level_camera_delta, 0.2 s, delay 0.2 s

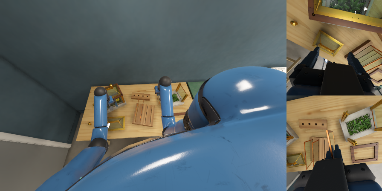R 133 688 456, -3 97 24, 100 1 9, 7. L -276 739 352, 0 100 0, 89 0 46, 94. Base. Camera 957, 0 84 54, 100 0 0

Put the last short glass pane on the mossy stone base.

R561466553504483499493 L500500500 B500500500
